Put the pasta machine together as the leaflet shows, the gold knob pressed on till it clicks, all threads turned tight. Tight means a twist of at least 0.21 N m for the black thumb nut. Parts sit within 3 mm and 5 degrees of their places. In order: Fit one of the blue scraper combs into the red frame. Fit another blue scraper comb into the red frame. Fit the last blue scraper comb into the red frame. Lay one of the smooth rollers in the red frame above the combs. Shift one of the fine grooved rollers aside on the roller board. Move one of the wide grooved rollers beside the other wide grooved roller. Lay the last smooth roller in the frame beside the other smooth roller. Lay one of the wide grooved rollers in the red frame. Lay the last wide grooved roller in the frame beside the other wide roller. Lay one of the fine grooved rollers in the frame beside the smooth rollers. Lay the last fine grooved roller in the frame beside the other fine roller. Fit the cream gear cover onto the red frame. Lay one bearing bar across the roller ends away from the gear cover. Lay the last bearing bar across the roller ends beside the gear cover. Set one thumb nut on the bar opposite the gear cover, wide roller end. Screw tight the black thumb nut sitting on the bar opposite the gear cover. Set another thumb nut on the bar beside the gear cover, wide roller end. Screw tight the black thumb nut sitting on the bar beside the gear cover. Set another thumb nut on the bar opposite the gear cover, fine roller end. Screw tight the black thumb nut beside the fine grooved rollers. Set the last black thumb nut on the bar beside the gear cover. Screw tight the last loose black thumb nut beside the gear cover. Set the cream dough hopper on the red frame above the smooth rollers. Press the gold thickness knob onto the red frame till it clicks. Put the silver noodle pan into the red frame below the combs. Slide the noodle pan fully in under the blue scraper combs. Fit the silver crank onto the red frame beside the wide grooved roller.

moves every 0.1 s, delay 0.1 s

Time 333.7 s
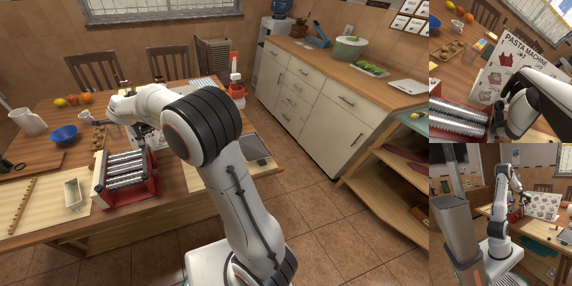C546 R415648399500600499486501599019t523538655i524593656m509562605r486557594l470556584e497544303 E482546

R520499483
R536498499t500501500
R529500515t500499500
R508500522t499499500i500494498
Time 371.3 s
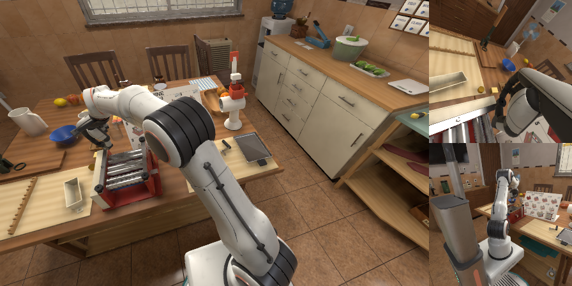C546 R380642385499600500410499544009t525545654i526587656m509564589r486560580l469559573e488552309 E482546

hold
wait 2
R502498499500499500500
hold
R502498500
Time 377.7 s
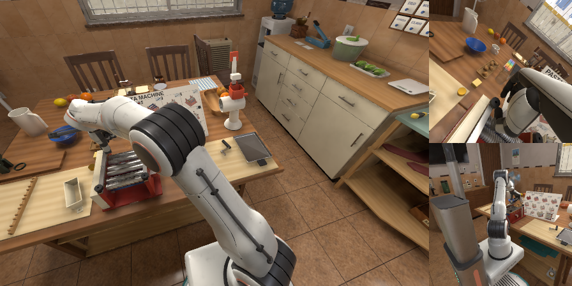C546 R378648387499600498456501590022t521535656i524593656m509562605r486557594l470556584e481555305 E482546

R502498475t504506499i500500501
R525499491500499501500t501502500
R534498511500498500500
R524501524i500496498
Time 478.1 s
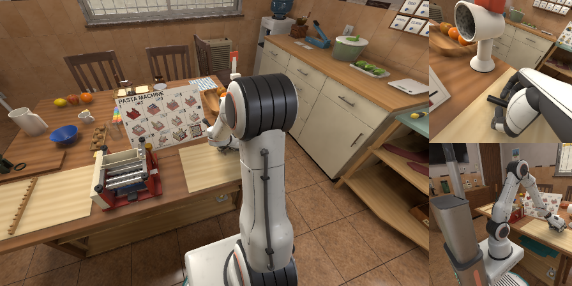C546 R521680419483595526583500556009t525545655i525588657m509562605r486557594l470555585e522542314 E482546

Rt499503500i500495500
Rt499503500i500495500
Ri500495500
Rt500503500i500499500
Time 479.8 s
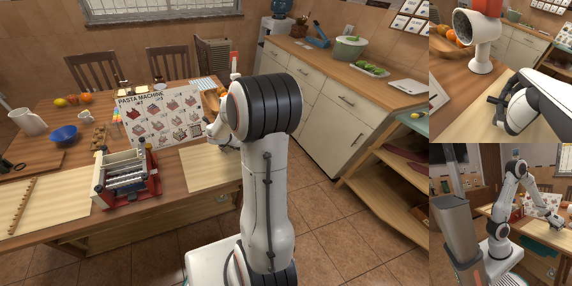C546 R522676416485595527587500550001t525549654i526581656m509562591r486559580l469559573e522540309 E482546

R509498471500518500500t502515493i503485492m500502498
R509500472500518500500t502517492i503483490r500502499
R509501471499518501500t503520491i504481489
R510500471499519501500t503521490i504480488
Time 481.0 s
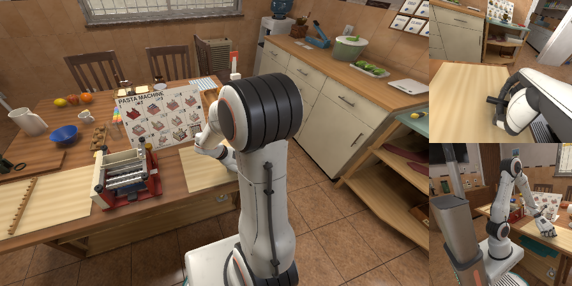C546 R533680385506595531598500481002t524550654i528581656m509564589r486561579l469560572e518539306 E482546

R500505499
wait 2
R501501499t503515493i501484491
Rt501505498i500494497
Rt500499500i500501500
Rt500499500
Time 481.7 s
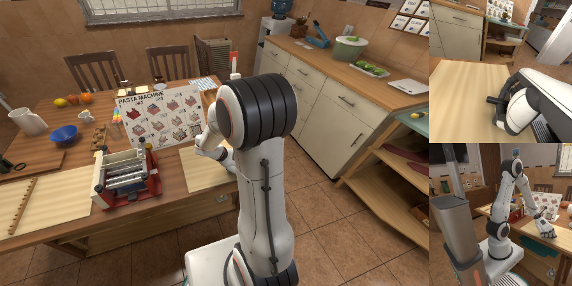C546 R533680385506595531598500482005t525548653i528584656m509564589r486561579l469560572e518539307 E482546

Rt500499500i500502500
Rt500498500i500502500
Rt500494501i499507500m500499503r500499502l500499502
Rt500492502i499509501m500499508r500496504
Rt500492502i498509501m500499508r500497509l501497507
Rt499493502i497506501m500500509r500499506l501498504
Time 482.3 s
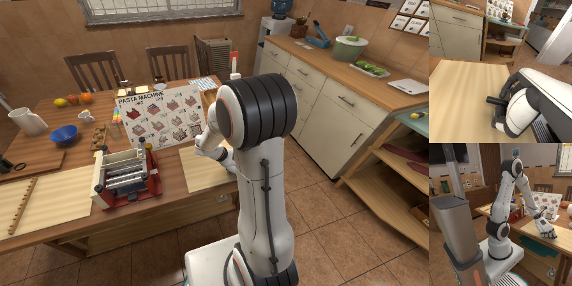C546 R533680385506595531598500481013t525543654i527591656m509563596r486557584l469558575e518539307 E482546

Rt499494502i497504501m500500508r500500504l501498508
Ri497502501m500499507r500500503
Ri497502501l501499506
Rt500502501i499501501m500500502r500500505
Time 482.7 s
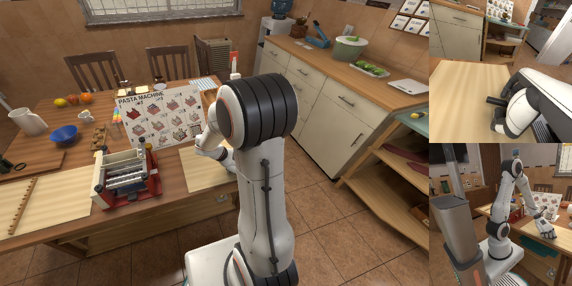C546 R533680385506595531598500482017t525539654i524593656m509561604r486557590l470555584e518539307 E482546

Rt500506499i500497499m500500499r500500503l501500500
R500501499t500511497i501493497m500500496r500501498l501501497
R500493497t501514495i502488495m500500495r500500496
R500485495500499500500t501509497i502492497m500500495r500500496l501501496
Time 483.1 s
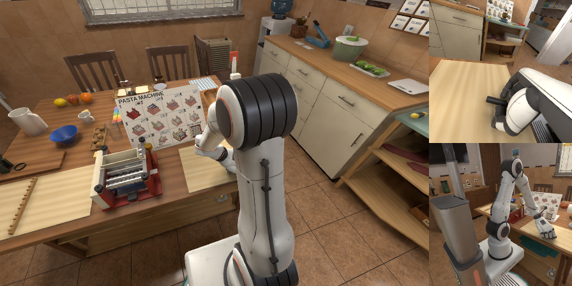C546 R533678384506595531598500482002t525550652i526586653m509562600r486557589l470556581e518539306 E482546

R501485496501492500500t500493503i499505503m500500503r500500503l500500503
R501490498502487500500t499490503i498506504m500499505r500500503l500500503
R501495499501490500500i498506504
Rt500497501i500502501m500501503r500500502l500499501
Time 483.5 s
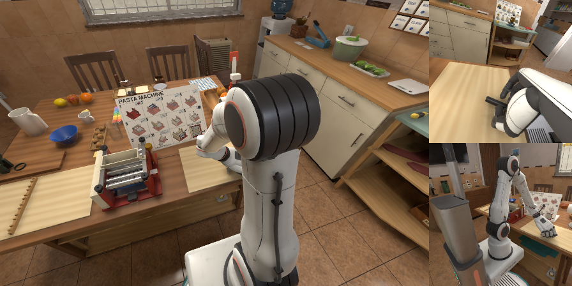C546 R533675384501595533600500495013t524542655i524591657m509561604r486557592l470556584e521536298 E482546

hold
R500498500500499500500t500501500i500499499
R501493500501495500500
R502491500501491500500
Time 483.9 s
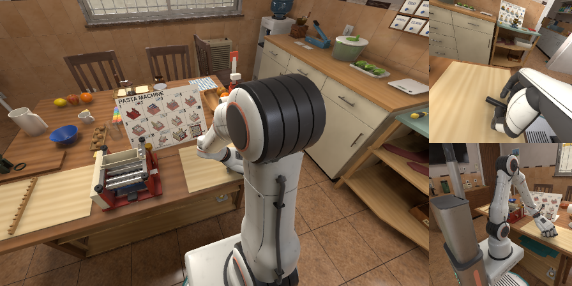C546 R533673384500594533600500501014t524542655i524591656m509562606r486557593l470555584e522535296 E482546

R502493501502486500500
R502497501501483500500
R502498502497483499500
R502498503494483499500
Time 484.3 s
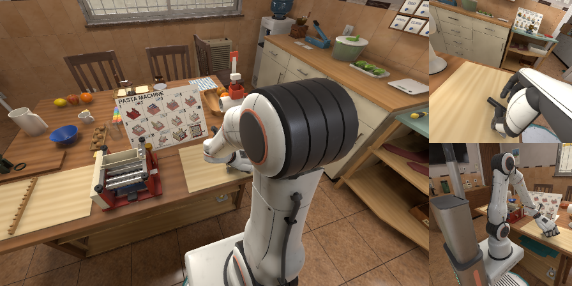C546 R533672385493595531597500523014t524542655i524591656m509562606r486557593l470555584e526533289 E482546

R501498503493483500500
R502498503494483501500
R503498503494483502500
R503498503495483504500
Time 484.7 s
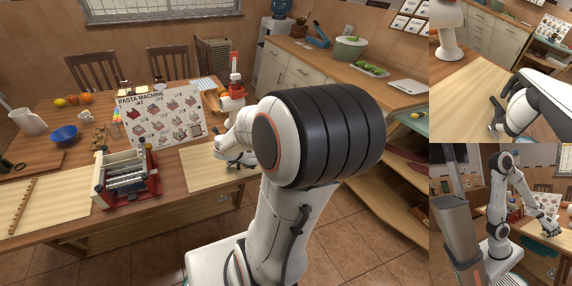C546 R533672386483597516586507550014t524542655i524591656m509562606r486557593l470555584e529532285 E482546

R503498503497483505500
R503498502497484506500
R502499502497487506500
R502498503498490505500
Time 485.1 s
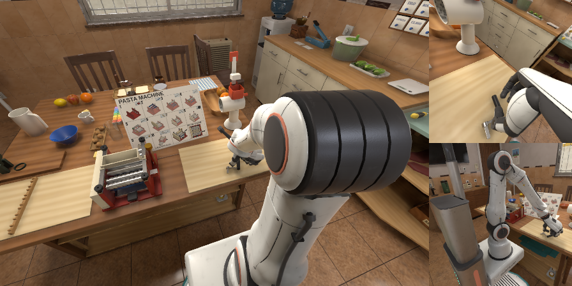C546 R533672386472596506572517568014t524542655i524591656m509562606r486557593l470555584e531532284 E482546

R502498503498492504500
R502499502497493504500
R502500501496493504500
R502499502497493505500
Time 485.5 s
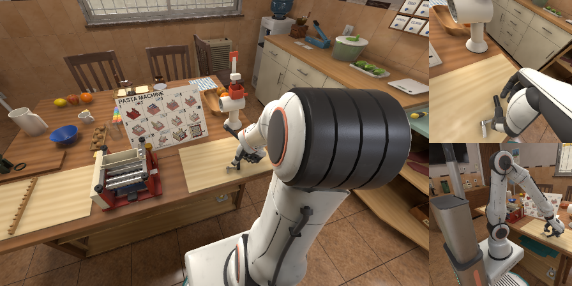C546 R533671387465594498562525574014t524542655i524591656m509562606r486557593l470555584e532532286 E482546

R501499501499493505500
R501499501501493505500
R501499500502492505500
R501500500503493504500
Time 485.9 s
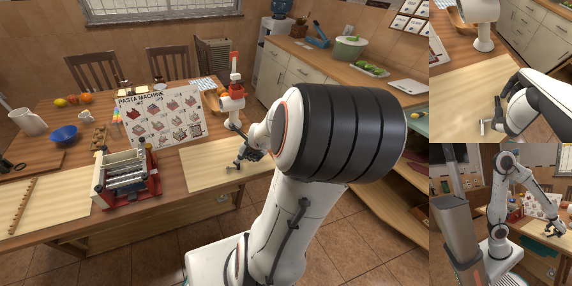C546 R533671387460591495553528580014t524542655i524591656m509562606r486557593l470555584e533533288 E482546

R501500500505494504500
R501500499506494503500
R501499499507494502500
R500499499507494502500
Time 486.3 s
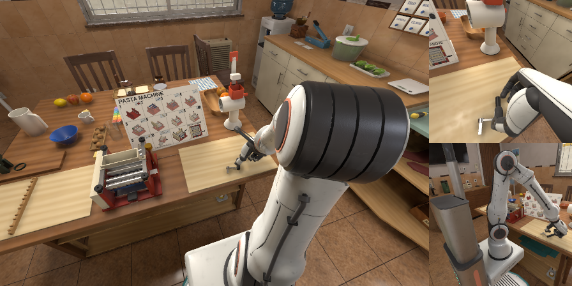C546 R534671388456590498544523587014t524542655i524591656m509562606r486557593l470555584e535533288 E482546

R500499498507494501500
R500499499508494501500
R500499500509492501500
R501500500510488501500
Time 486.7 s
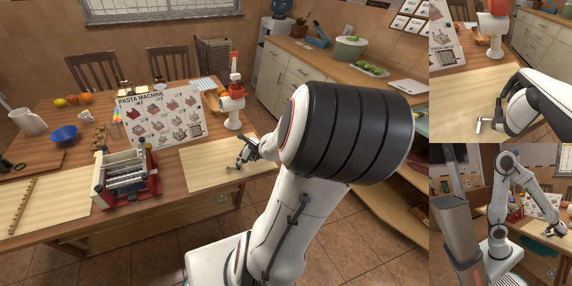C546 R533671388455589504534513593014t524542655i524591656m509562606r486557593l470555584e536533288 E482546

R501499501510485501500
R501499502508484501500
R501499502506484501500
R501499503503483501500
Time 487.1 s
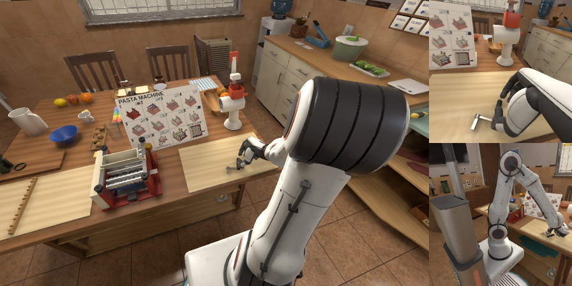C546 R534670389453588503507500600014t524542655i524591656m509562606r486557593l470555584e540534294 E482546

R501500504501482502500
R501500504499481503500
R501499503499481503500
R501499503499482502500
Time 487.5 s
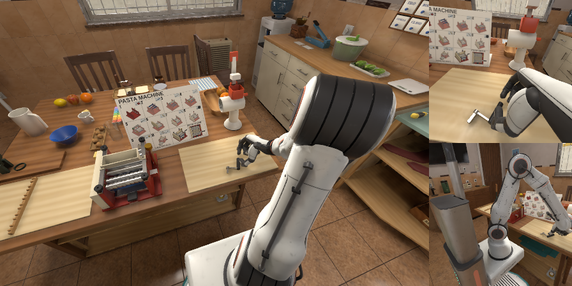C546 R534670390451587490479500598013t524542655i524591656m509562606r486557593l470555584e546538303 E482546

R500500503499481502500
R500500503499481502500
R500499503499482502500
R499499504498482502500
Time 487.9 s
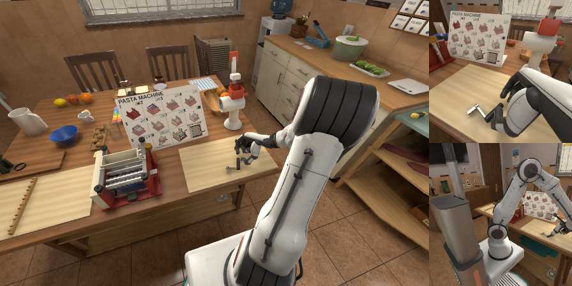C546 R534670391454585475452500588013t524542655i524591656m509562606r486557593l470555584e551544313 E482546

R499499504498482502500
R499499504498481502500
R499499503498481502500
R499500503498482502500
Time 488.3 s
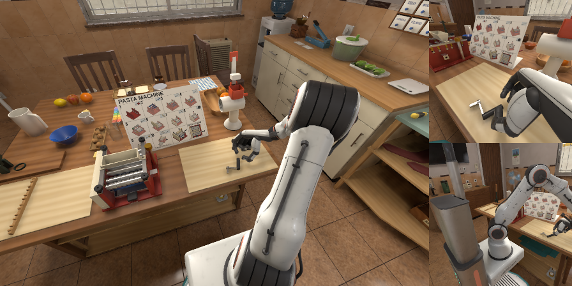C546 R534669392460584462432500573013t524542655i524591656m509562606r486557593l470555584e553551323 E482546

R498499503498482502500
R498499504498482501500
R498499504498481501500
R498499503497481501500
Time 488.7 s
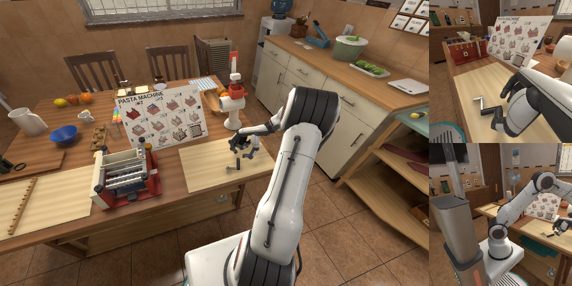C546 R534669393471582451414500551013t524542655i524591656m509562606r486557593l470555584e554559332 E482546

R498499502497482501500
R497499503497482501500
R497499502497481501500
R497501501498481500500
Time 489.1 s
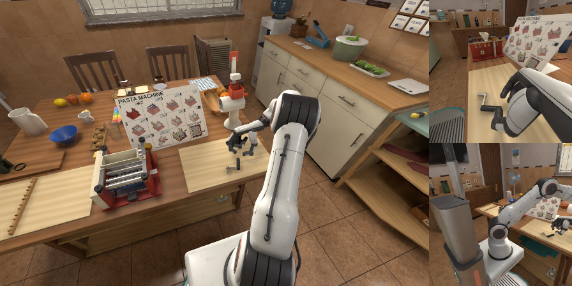C546 R534669394485580442403500524013t524542655i524591656m509562606r486557593l470555584e551569341 E482546

R497505497498484500500
R497511491498491500500
R498513489
R499508492499499500500
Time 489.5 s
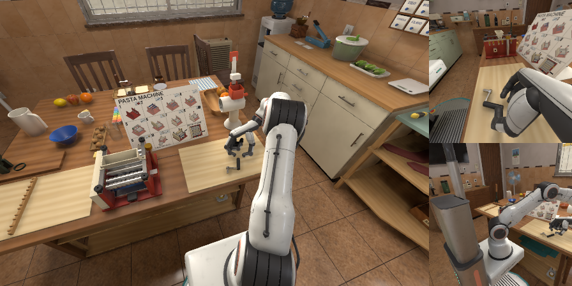C546 R533673391494579439400500509013t524542655i524591656m509562606r486557593l470555584e549573345 E482546

hold
hold
hold
hold
R500502493
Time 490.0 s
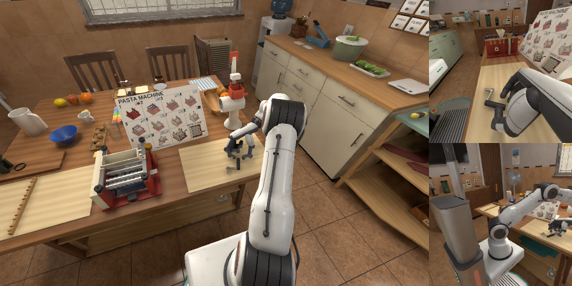C546 R533674390495578438400500509013t524542655i524591656m509562606r486557593l470555584e549573345 E482546

R499505487500500501500
R499508486
R499510489
R499510490
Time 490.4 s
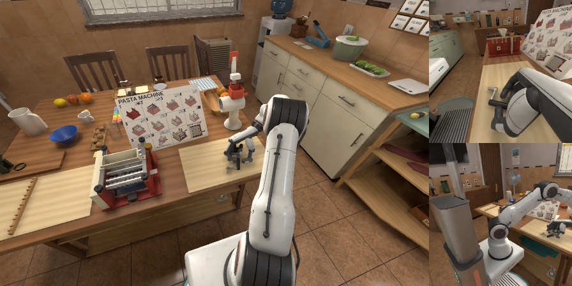C546 R533677385494578438400499509013t524542655i524591656m509562606r486557593l470555584e549571344 E482546

R500509491
R500506494
Rt500502500i500498500
Rt500504500i501495500m499500503
